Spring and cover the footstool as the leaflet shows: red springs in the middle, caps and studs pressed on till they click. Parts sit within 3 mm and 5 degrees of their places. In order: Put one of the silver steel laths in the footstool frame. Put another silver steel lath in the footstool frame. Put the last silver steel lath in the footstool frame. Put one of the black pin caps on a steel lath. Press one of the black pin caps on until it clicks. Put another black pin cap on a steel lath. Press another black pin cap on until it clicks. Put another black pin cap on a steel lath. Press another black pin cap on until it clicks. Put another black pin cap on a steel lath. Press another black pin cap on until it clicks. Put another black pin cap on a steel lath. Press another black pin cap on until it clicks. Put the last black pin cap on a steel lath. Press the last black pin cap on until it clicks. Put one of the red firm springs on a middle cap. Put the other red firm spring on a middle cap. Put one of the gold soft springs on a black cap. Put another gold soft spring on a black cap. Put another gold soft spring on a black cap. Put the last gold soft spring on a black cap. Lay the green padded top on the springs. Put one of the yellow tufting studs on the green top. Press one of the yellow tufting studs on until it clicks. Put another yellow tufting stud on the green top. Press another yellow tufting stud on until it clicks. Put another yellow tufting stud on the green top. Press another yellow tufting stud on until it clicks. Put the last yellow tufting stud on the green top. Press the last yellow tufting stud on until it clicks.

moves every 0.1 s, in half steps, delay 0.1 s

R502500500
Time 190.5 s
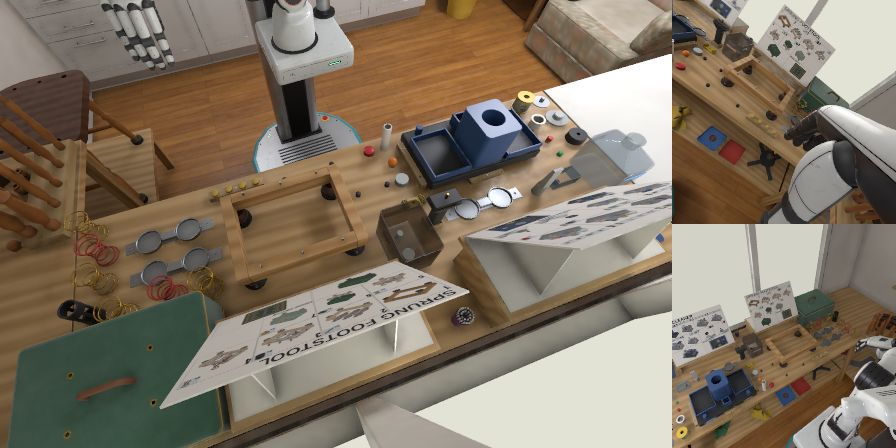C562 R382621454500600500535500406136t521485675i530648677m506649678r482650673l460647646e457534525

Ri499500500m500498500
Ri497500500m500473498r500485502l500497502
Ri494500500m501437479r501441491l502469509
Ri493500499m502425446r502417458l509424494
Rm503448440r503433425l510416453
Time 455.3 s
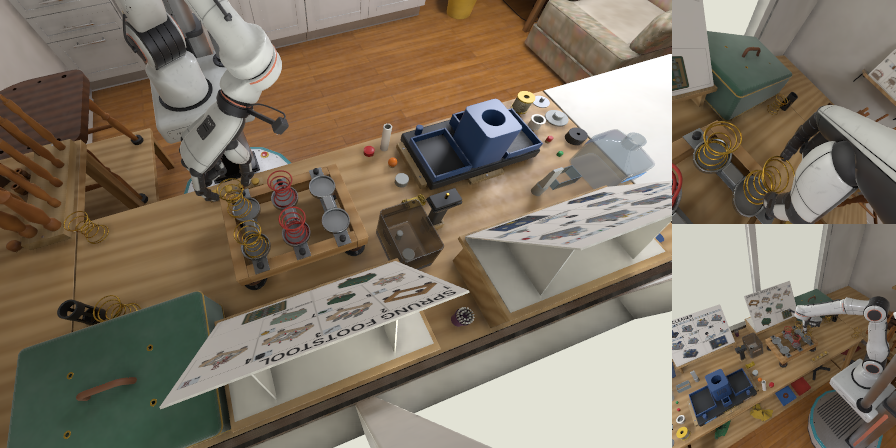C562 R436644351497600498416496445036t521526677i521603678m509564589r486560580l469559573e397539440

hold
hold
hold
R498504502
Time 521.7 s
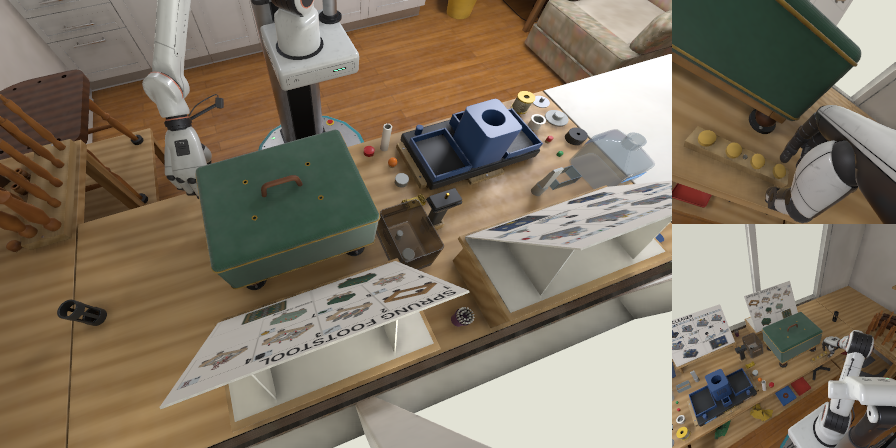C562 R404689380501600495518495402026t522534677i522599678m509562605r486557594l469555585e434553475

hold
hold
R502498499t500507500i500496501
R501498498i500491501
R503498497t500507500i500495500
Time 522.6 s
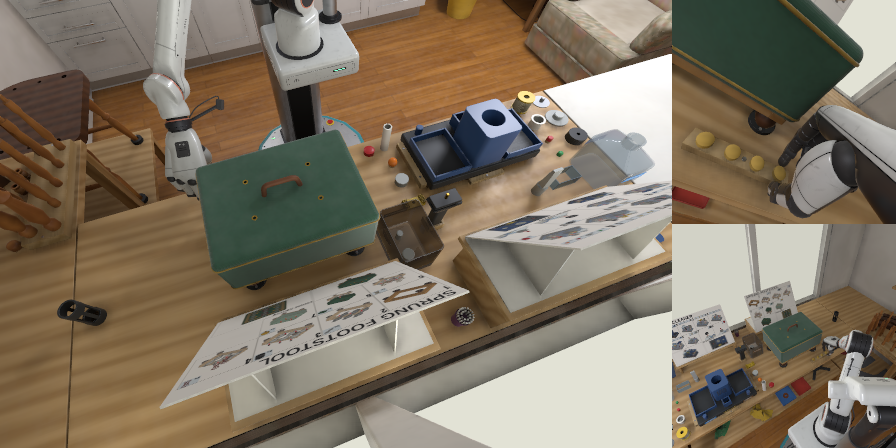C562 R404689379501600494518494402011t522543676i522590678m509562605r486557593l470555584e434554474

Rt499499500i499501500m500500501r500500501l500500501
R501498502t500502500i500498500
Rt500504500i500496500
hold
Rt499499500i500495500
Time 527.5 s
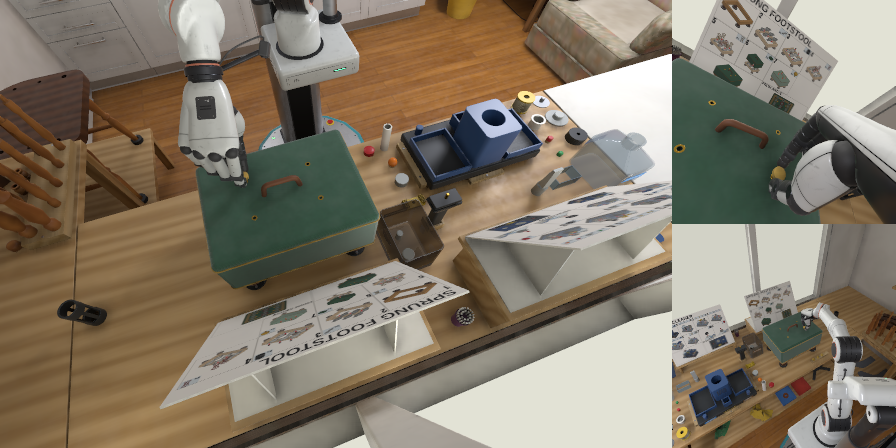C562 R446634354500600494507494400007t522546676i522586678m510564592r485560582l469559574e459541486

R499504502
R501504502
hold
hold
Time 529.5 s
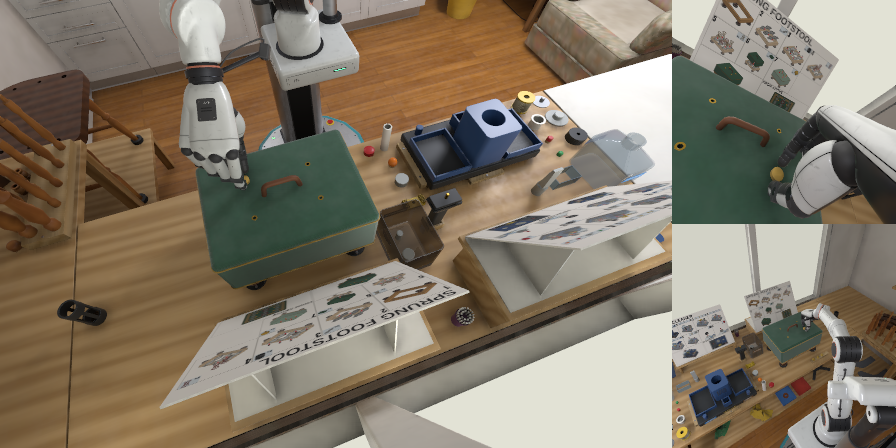C562 R445635354500600494507494400016t522541676i522592678m510563593r485560583l469558575e458541486

Rm499499505r500500503l500500504
Rr500500503
Ri500501500m500500503r500500503l501500502
Rm500500503r500500503l501500502
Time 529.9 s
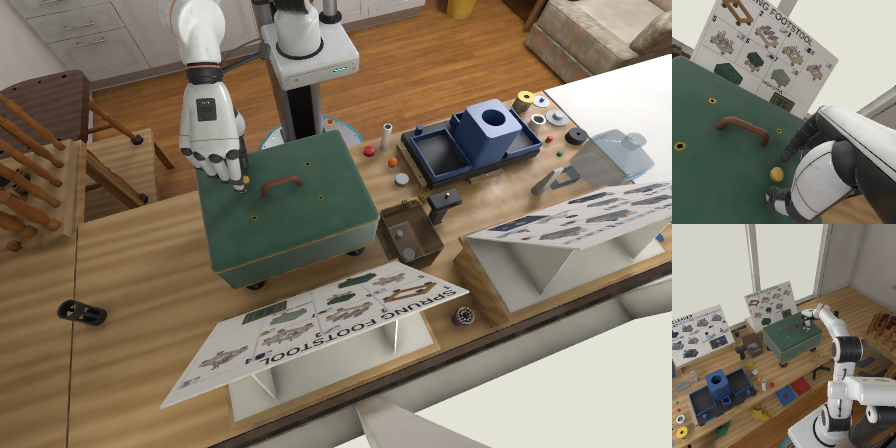C562 R445635354500600494507494400026t521534676i521600678m509562599r486558588l468558580e458541486

Rm500500503r500500503l501500502
Rm500500503r500500503l500499502
Rm500500503r500499502
R501492502m500500503r500499502l501499501
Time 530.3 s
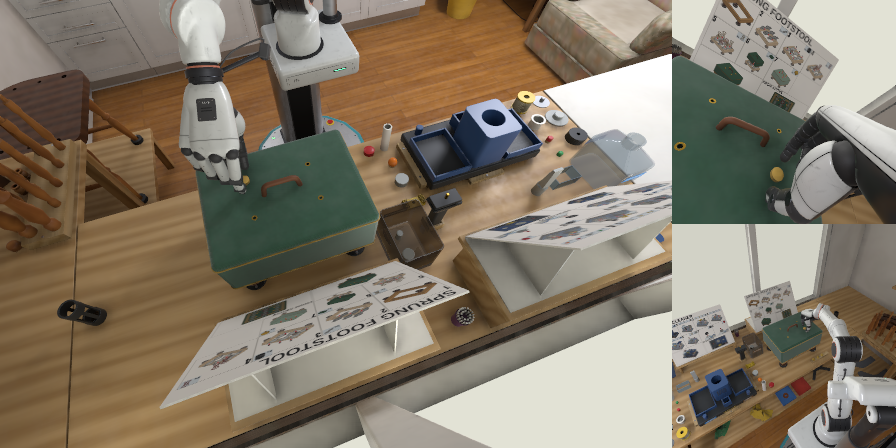C562 R445635354500600494507494400026t521533676i522601678m509561603r486558593l469557583e458541486

R501478502l501499501
R501474496502502499500
R501480483l501499501
R501492475504500501500
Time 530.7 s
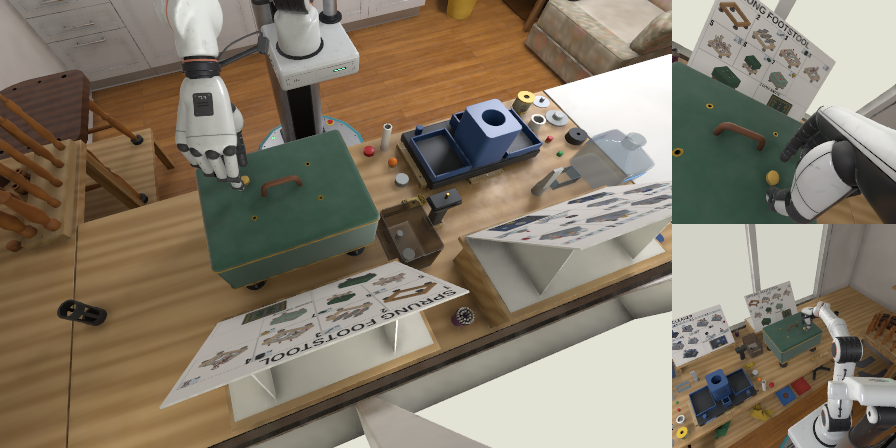C562 R446631353500600495506495400026t521533676i522601678m509561605r486557594l470556584e459541486

R500498473504498501500
R502498472504500501500
R502498472504500501500
R500498479502500499500
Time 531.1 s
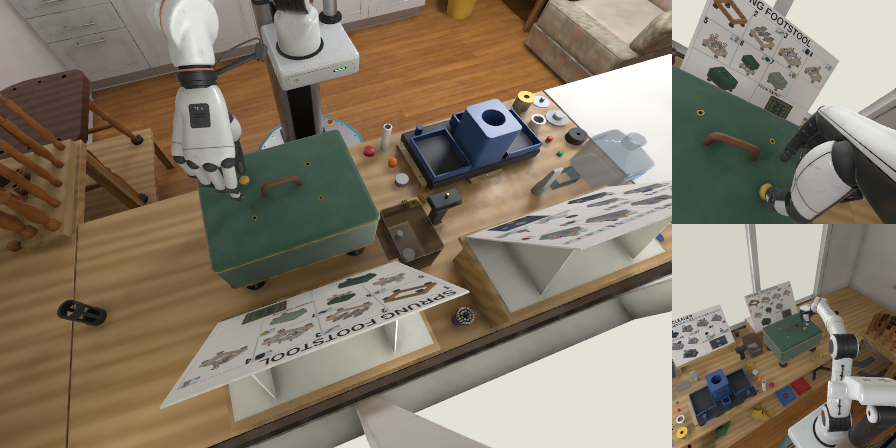C562 R446631346500600499506499400026t521533676i522601678m509561605r486557594l470555585e458544480

hold
hold
R501496502
hold
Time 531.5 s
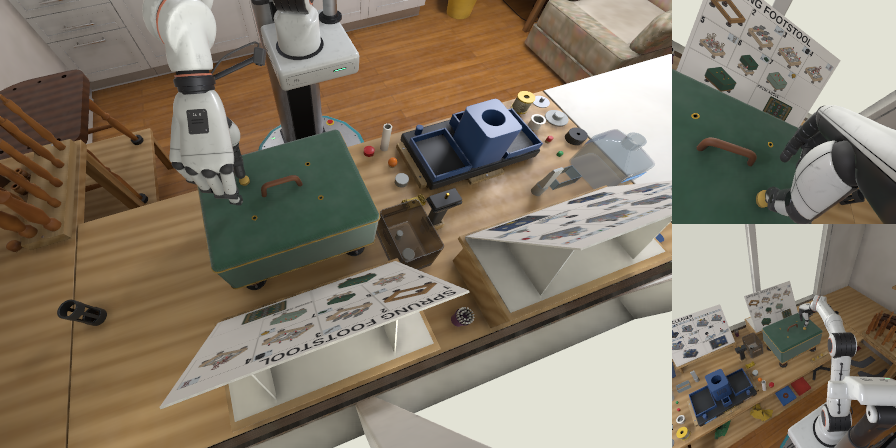C562 R446631344500600499506499400026t521533676i522601678m509561605r486557594l470555585e457546477

R501504502
R501510502
R502516501501500502500
R502520501
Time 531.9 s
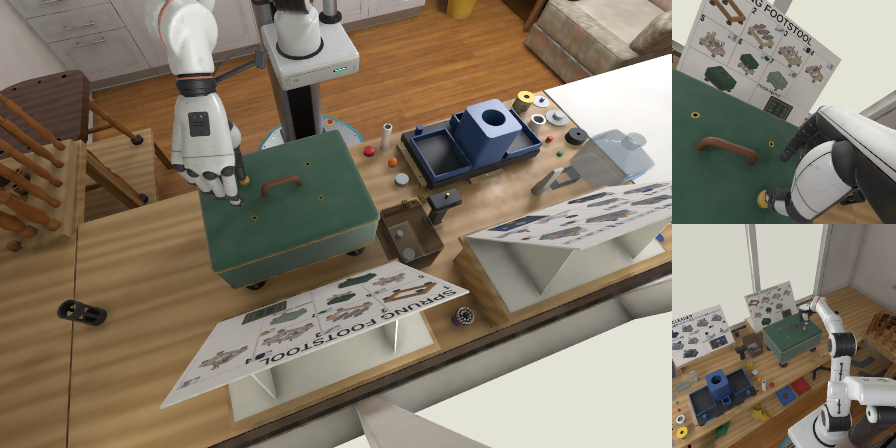C562 R446632344500600499506499400026t521533676i522601678m509561605r486557594l470555585e457546476

R501522502t500500501
R499524502
hold
R501524502
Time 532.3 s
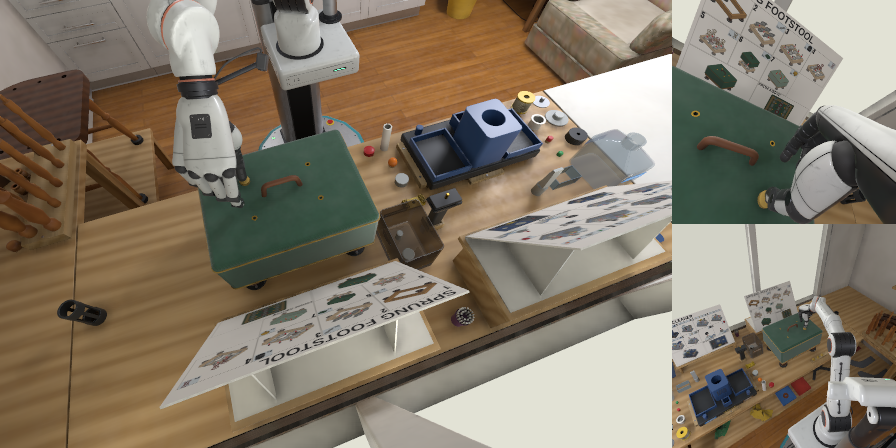C562 R446633344499600500506500400027t521533676i522601678m509561605r486557594l470555585e457546475

R501526502
Rt500499500
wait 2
Rt499498501
R500494500498500501500
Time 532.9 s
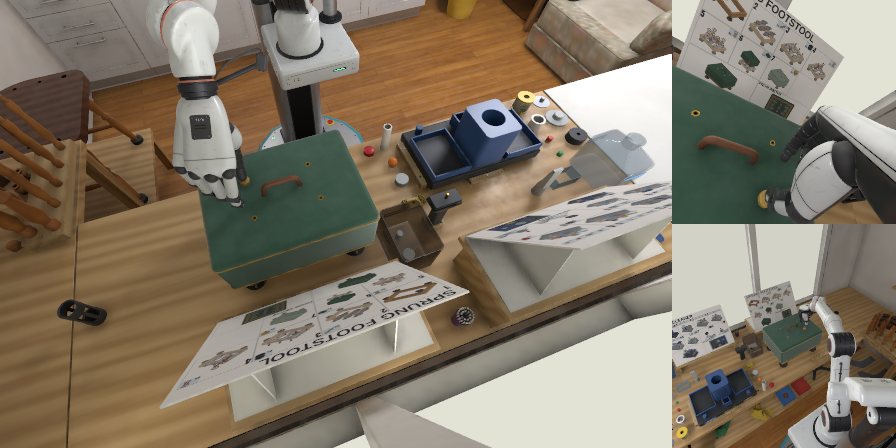C562 R446633344499600501506501400026t522533676i522601678m509561605r486557594l470555585e457547475

R501482502498500499500
R491476517494498500500t500501500i500498500
R469478545494496500500
R450478565496494499500
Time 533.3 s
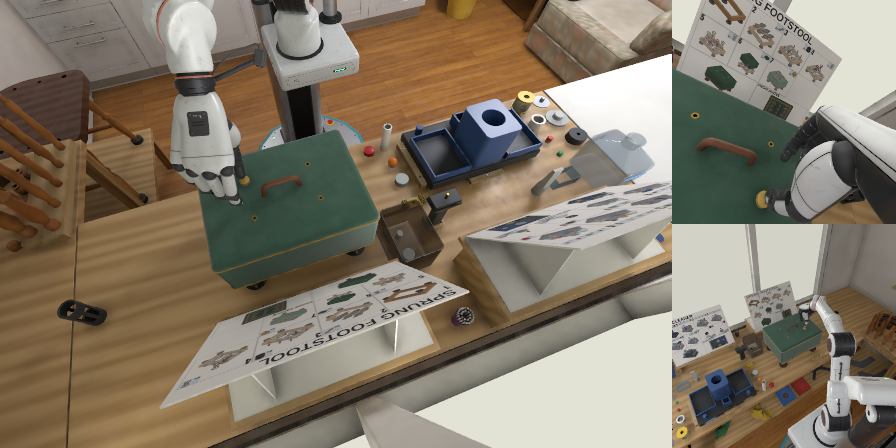C562 R445631345500600500506500400028t521532677i522601678m509561605r486557594l470555585e457546477

R441480576496492499500
R437484583498492499500
R436488586498492499500
R437498583498492499500
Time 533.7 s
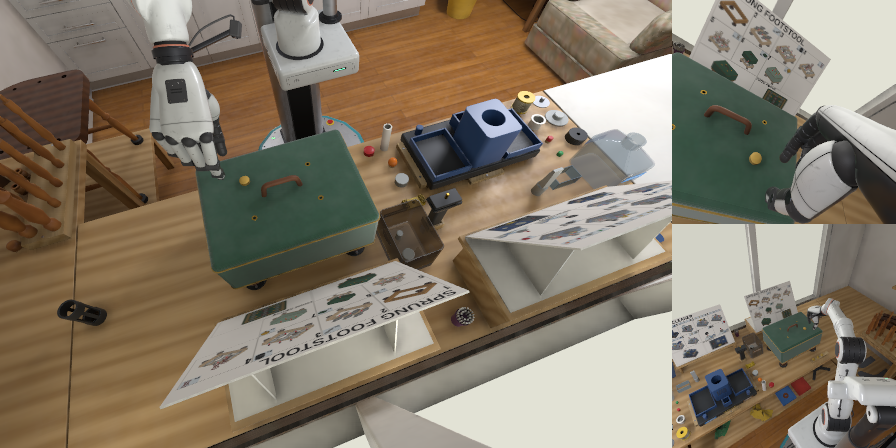C562 R433627360500600496512496401026t521533677i522599678m509561605r486557594l470555585e456540490

R436512581498492499500
R441534576499492498500
R451556567499492498500
R461574551499492498500
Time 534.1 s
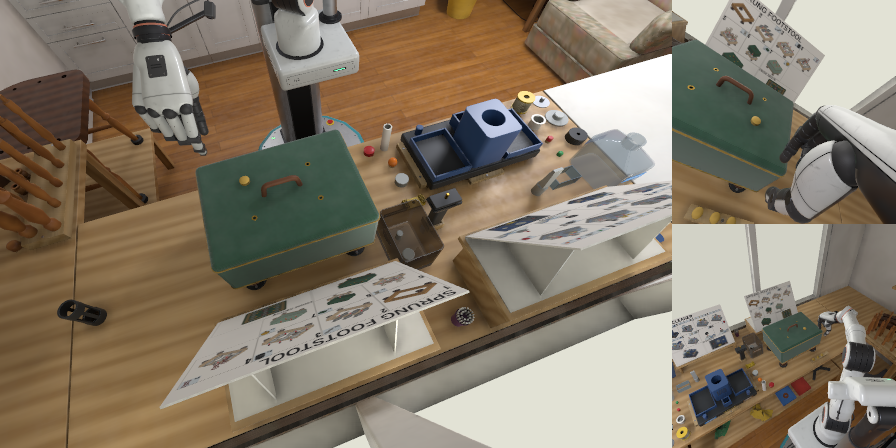C562 R419630377501600492517492402026t521533677i522599678m509561605r486557594l470555585e455537500

R472590538499492498500
R482600524498492501500
R493600512498492501500
R498602507498492499500
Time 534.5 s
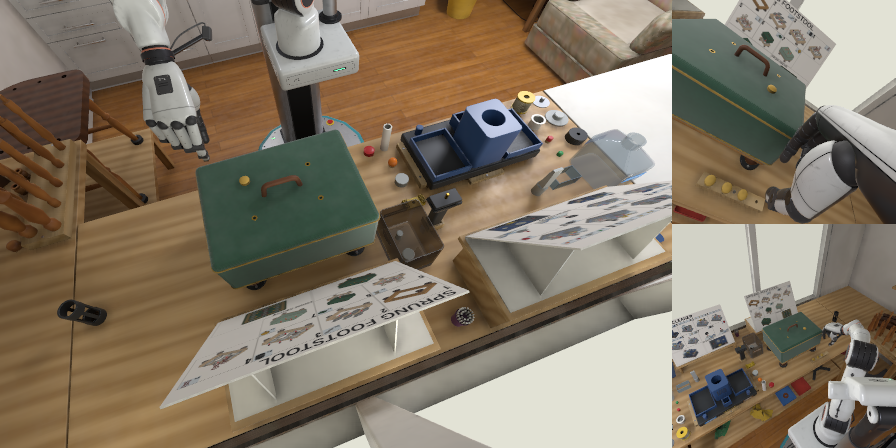C562 R413649386502600490524490403026t521533677i522599678m509561605r486557594l470555585e450539497

R501600504496492499500
R501600504496494499500
R501590502496494499500
R501578502496494499500
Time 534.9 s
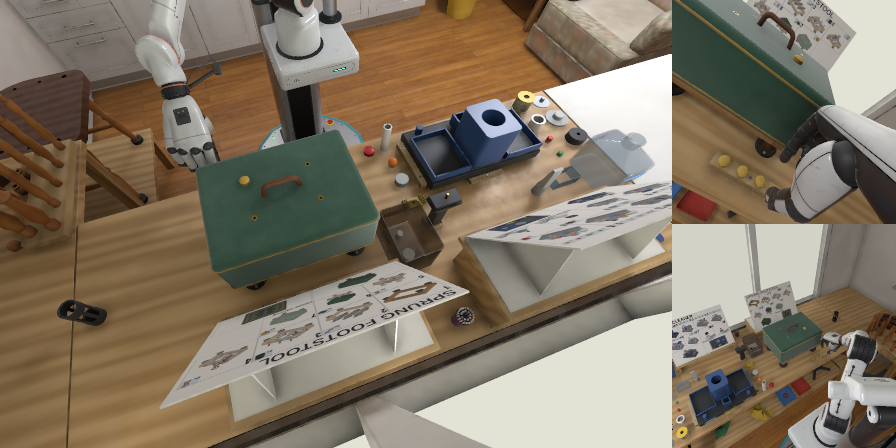C562 R412672386504599489529488405026t521533677i522599678m509561605r486557594l470555585e441545486

R501562502
R502536501498498501500
R502514501
hold
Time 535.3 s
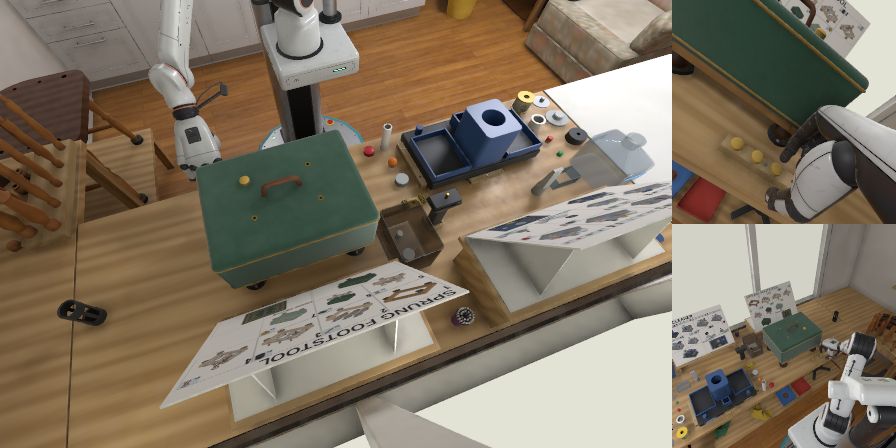C562 R412686386505599487532486406026t521533677i522599678m509561605r486557594l470555585e435550479

hold
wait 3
R502498499
hold
hold
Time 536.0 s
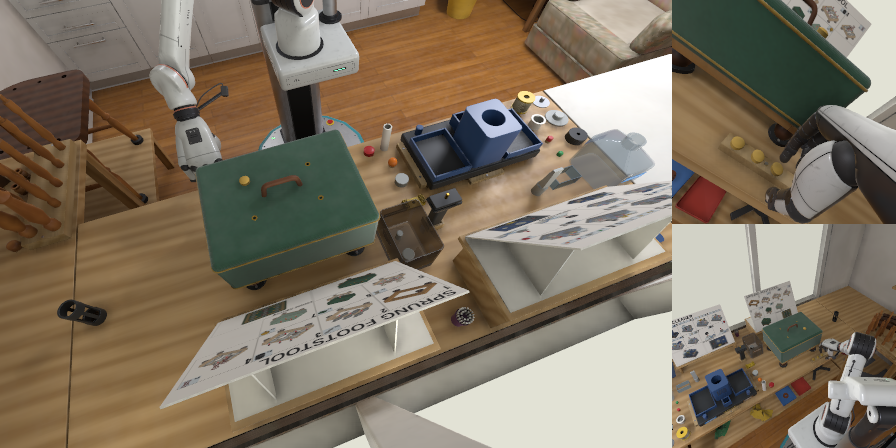C562 R412686386505599487533486406026t521533677i522599678m509561605r486557594l470555585e435551479

hold
R505502496
R507508489
R506510492
R503508497
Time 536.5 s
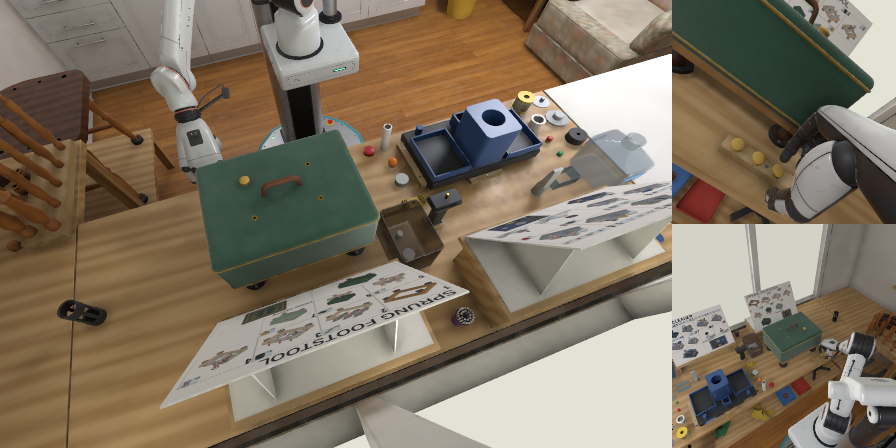C562 R413687384505599487533486406026t521533677i522599678m509561605r486557594l470555585e435551478

R502506499
R501504502
hold
hold
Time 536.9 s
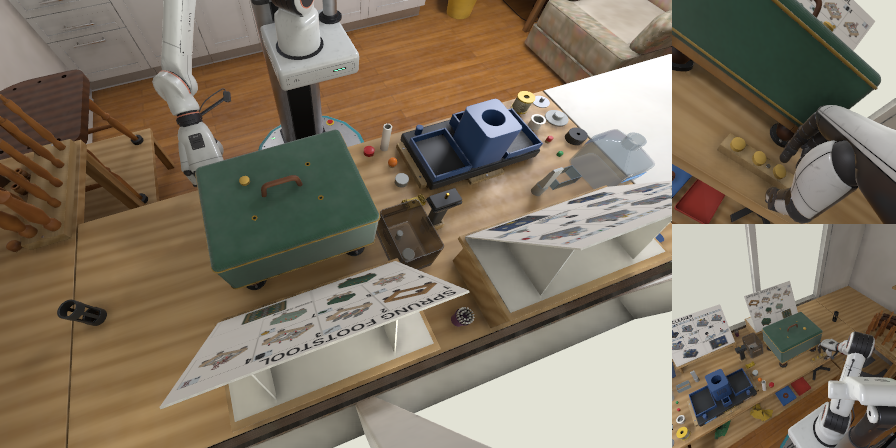C562 R414689384505599487533486406026t521533677i522599678m509561605r486557594l470555585e434552476

hold
R502498499t500505500i500495500
R501498498
R503498497t500505500i500494500
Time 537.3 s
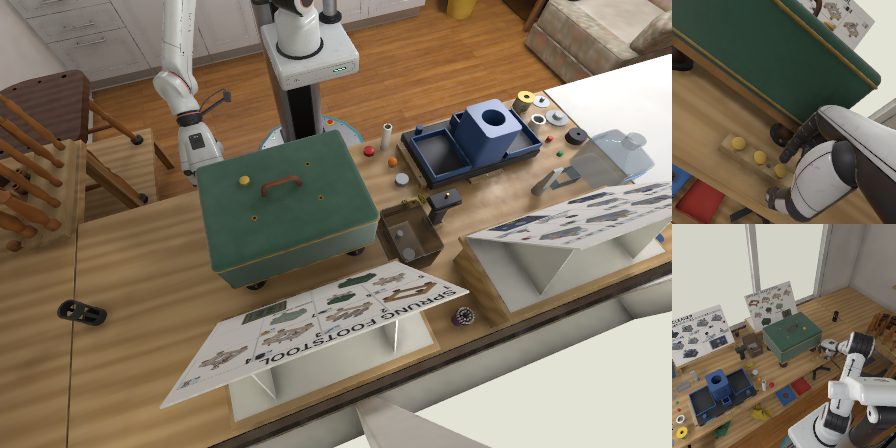C562 R414689384505599487533486406022t521536677i522597678m509561605r486557594l470555585e434552476

R503500497t500504500i500494500
R503500497t500504500
R503498497t500503499i500496499m500501499r500500499l500500499
Rt500501500i500499500m500501500l500501500
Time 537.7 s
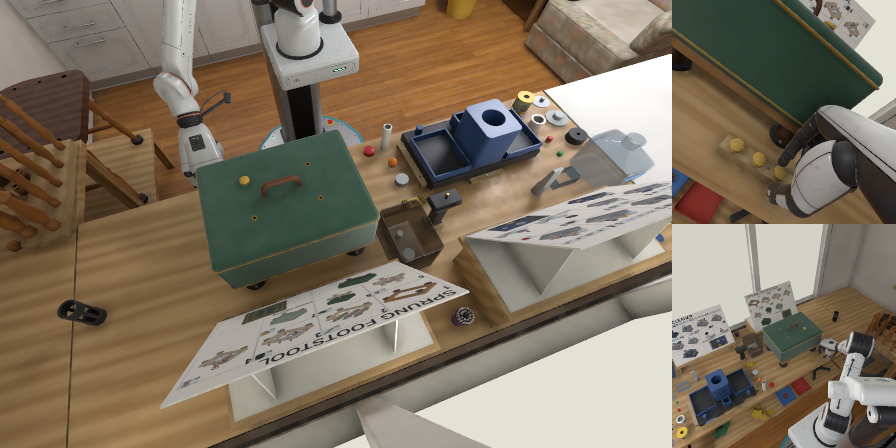C562 R414689383505599487533486406014t522541677i522591678m509561605r486557594l470555585e434553476

Rt500501500
Ri500498500l500500501
Rt500504500i500494500
Rt500505500
Rt499501500i500495500
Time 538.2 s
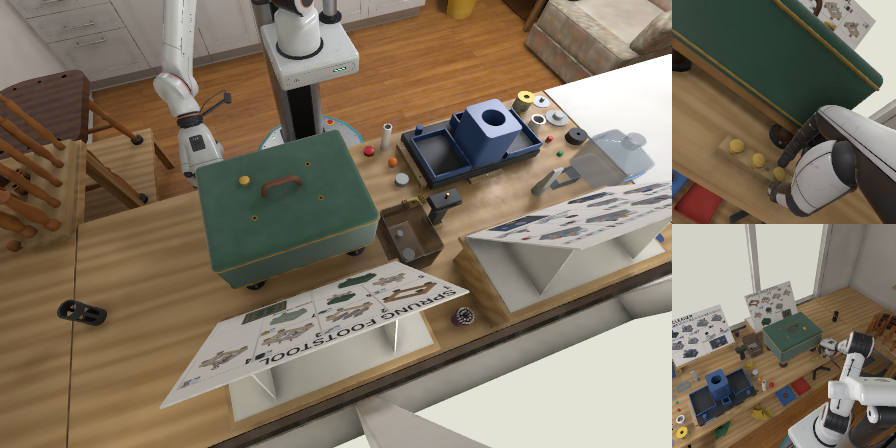C562 R414689383505599487533486406010t522543677i522587678m509562605r486557594l469556585e434553476

Rt500503499i501496499l501500499
Rt500506498i501493497m500500496r500501496l501500496
Rr500500496
R501498502t501508498i501493498m500500495r500500496l501501496
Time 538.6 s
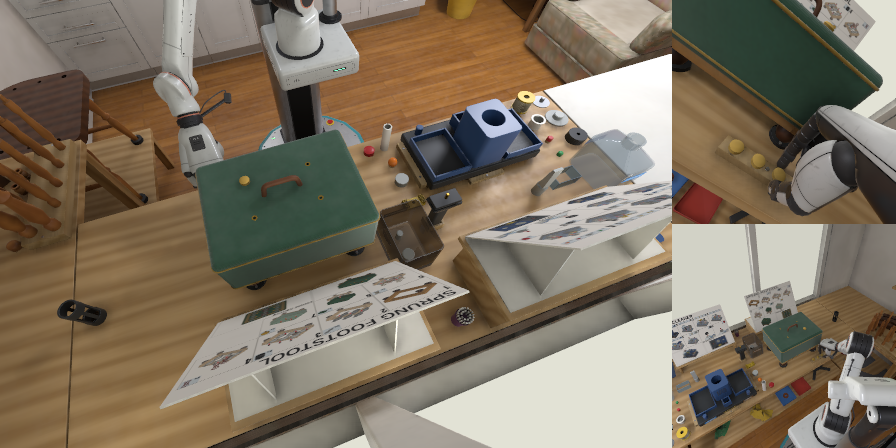C562 R414689382505599487533486406008t522544677i522585678m509562604r486557592l470556583e434553476

R501496502m500500495r500500496l501501496
R501494502r500501496
R501494502t500507499m500500496r500501496l500501497
R501490502m500500496r500501496l500501497
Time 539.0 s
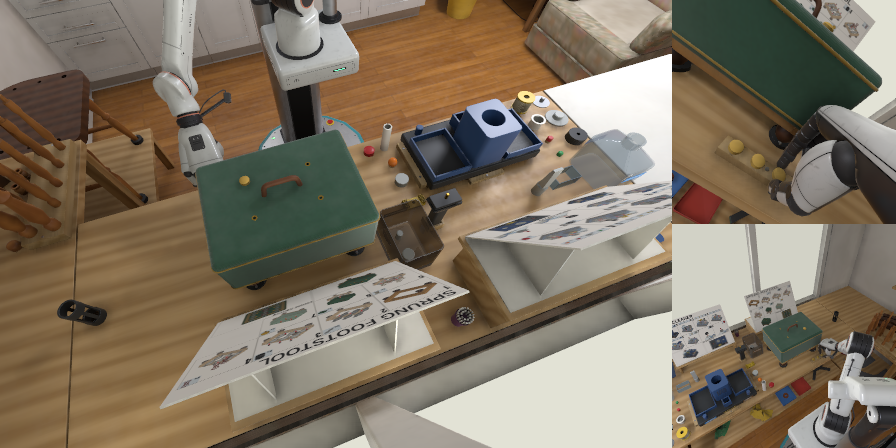C562 R414689382505599487533486406008t522545676i522585678m509563598r486557587l470557579e435552476

R501486502
R501482502m500500496r499502498l500501498
R501480502
R500476506
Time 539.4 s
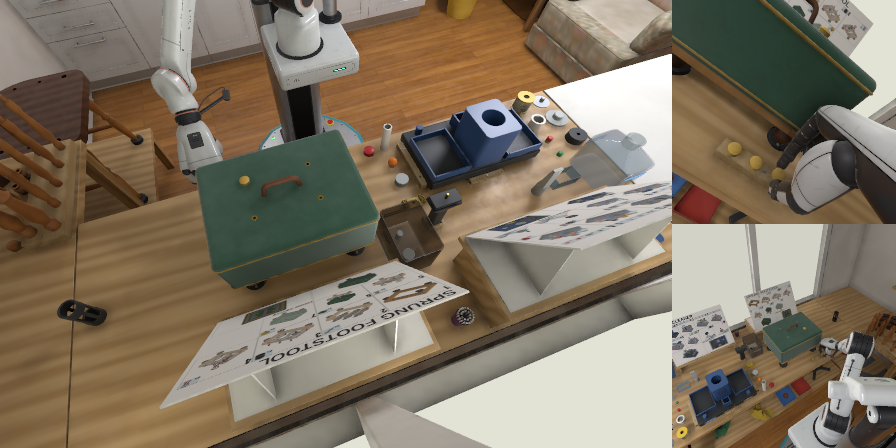C562 R414686383505599487533486406008t521545677i523585678m509563594r486558583l470558575e435551477

R497472511
R494462516
R495454518502500499500t501507498r500501499
R498436513502498499500
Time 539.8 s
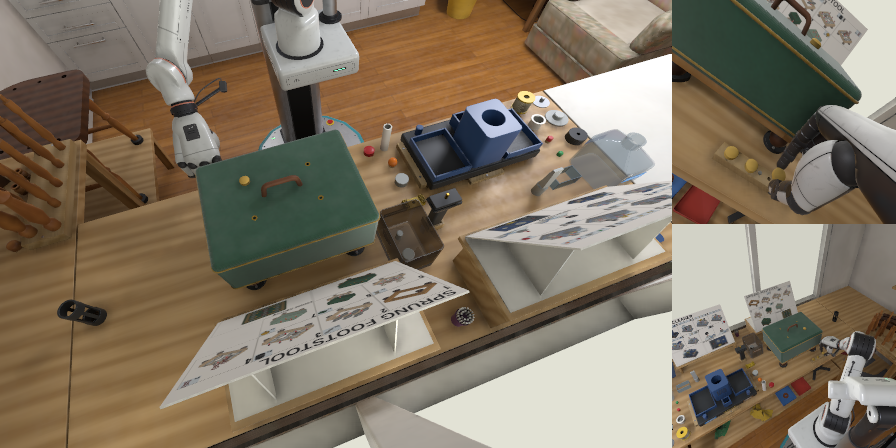C562 R413680385504599487533486406008t521545677i523585678m510563592r485559582l469559574e437548481

R499422504502496499500
R500406500500494500500
R500396500500494500500
R502390499502494499500
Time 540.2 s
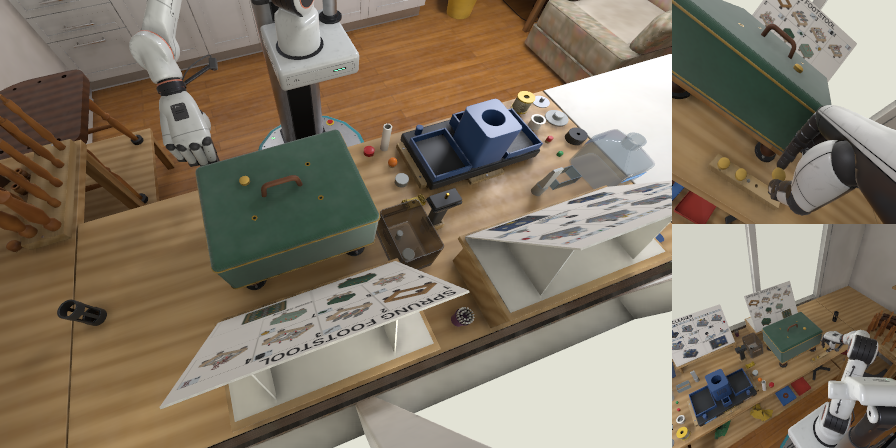C562 R413666386505599487534486407008t522545677i523585678m510563592r486560582l469559574e443543490

R503388497502492499500
R506394492502492499500
R509394483502494499500
R522400468502494499500
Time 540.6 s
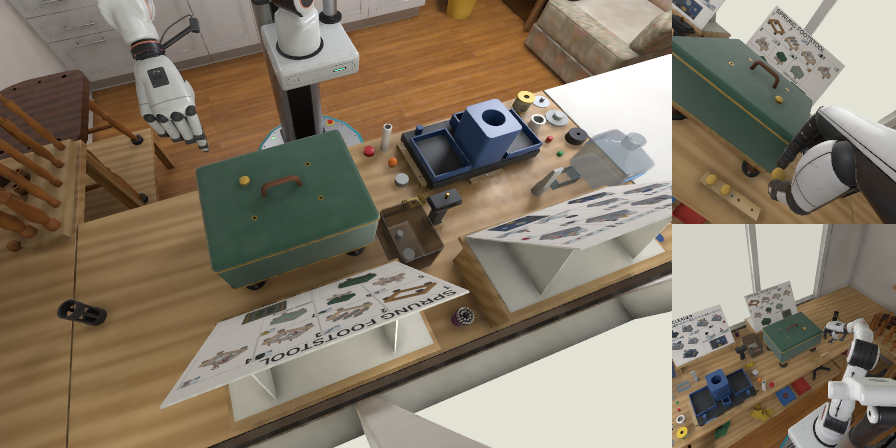C562 R413640386505599487539486409008t522545677i523585678m510563592r486560582l469559574e449539497

R533412455501492498500
R546434436499492498500
R554462423500494500500
R562486415500494500500
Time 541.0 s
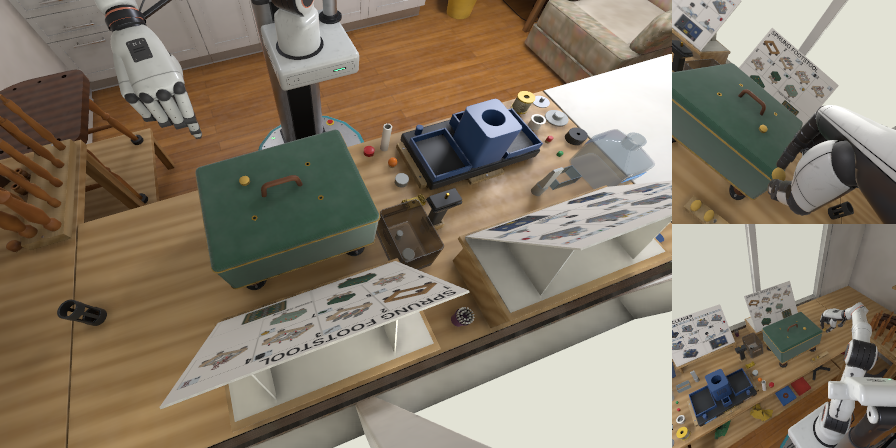C562 R420621376506599488544487411008t522545677i523585678m510563592r486560582l469559574e450539496

R564504414498494499500
R562518415498494499500
R560524415498494499500
R561528417496494499500
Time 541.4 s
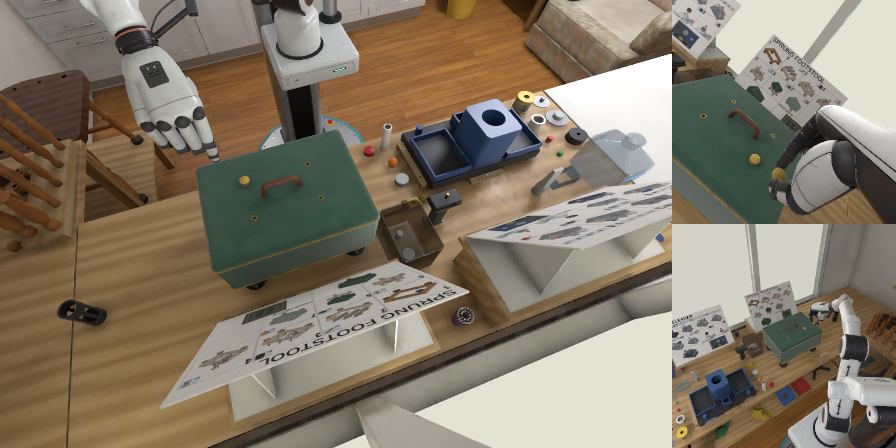C562 R432620360506599490548488413008t522545677i523585678m510563592r486560582l469559574e450544483

R562530419496494499500
R558530422496494499500
R552530428496494499500
R542528444496496499500
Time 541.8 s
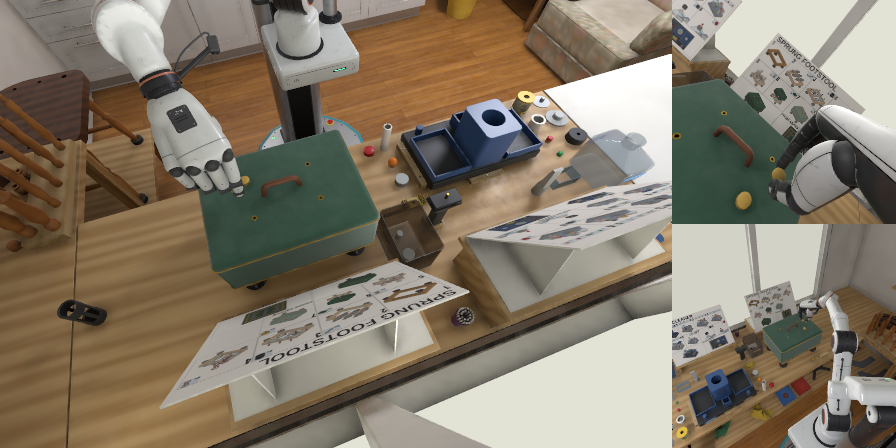C562 R447627339507599491553488416008t522545677i523585678m510563592r486560582l469559574e450553468

R530524460
R515512481
hold
hold
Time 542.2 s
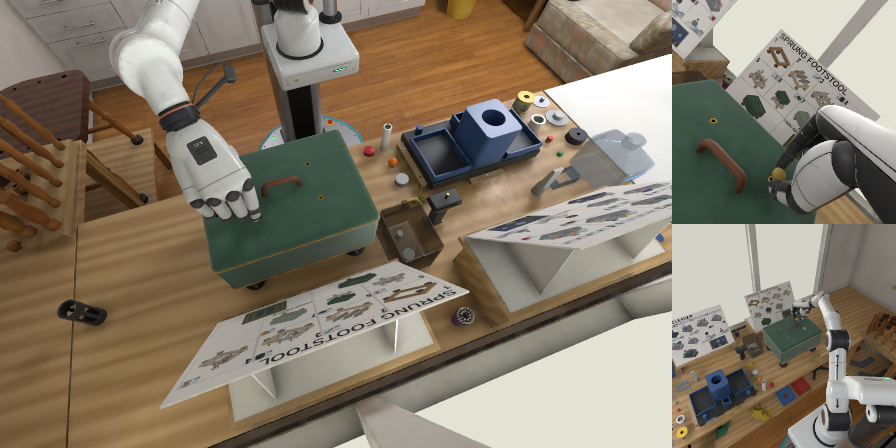C562 R454633330507599490554488417008t522545677i523585678m510563592r486560582l469559574e451559460

hold
R501500502498500501500
hold
R501500504
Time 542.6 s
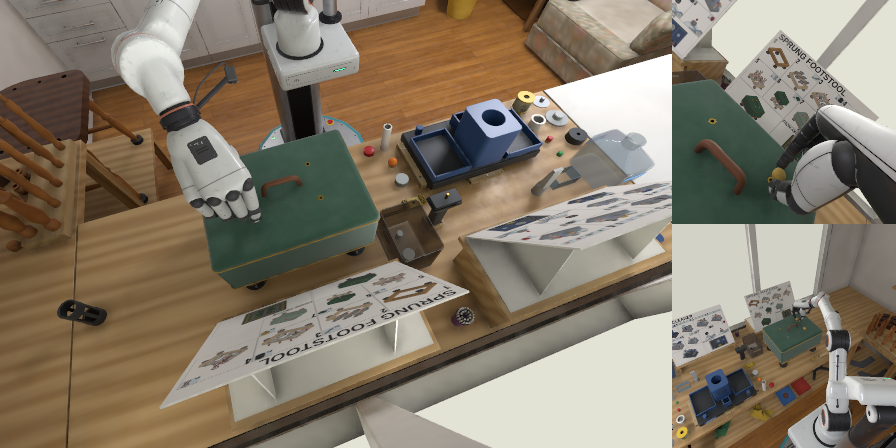C562 R454632329507599489554487417008t522545677i523585678m510563592r486560582l469559574e451559460

R501502504
R501502504
R501502504
R501504502
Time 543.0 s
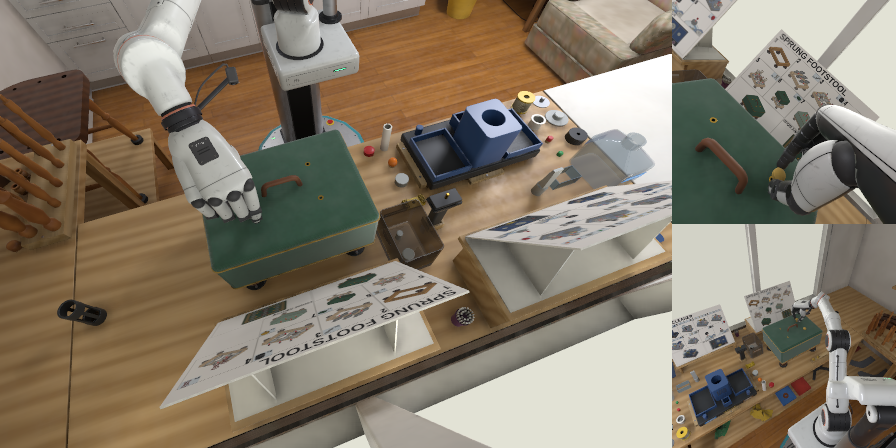C562 R454633330507599489554487417008t522545677i523585678m510563592r486560582l469559574e451558461

R501504502
R501504502
R501502502
R501502504
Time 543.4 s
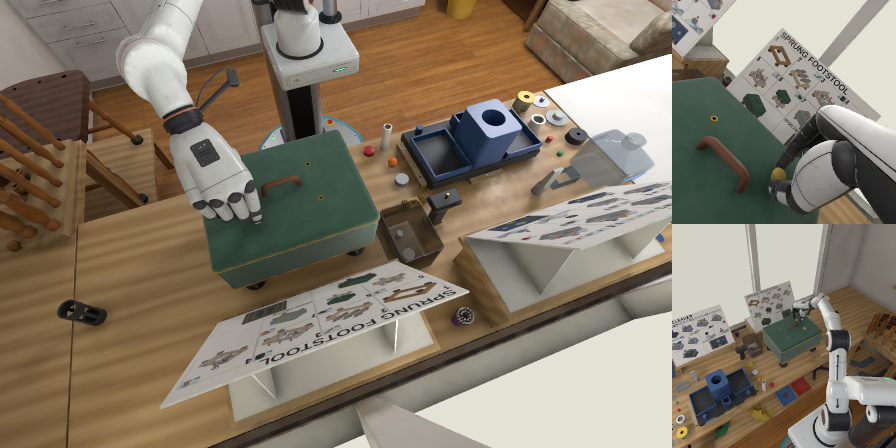C562 R454634330507599489554487417008t522545677i523585678m510563592r486560582l469559574e451559460

hold
hold
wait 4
R499498504
Rt502507498i500494498
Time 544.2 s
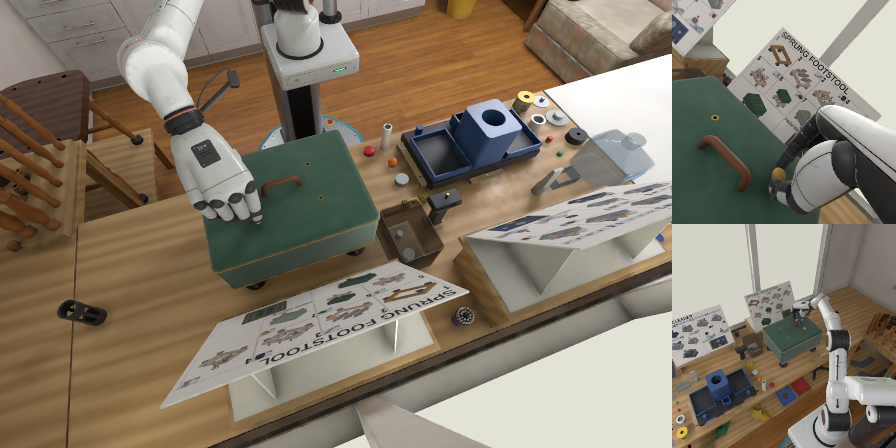C562 R454635330507599489554487417008t522545677i522585678m510563592r486560582l469559574e451559460

hold
hold
R501498502t500504499i500497499
Rt499500500i500499500
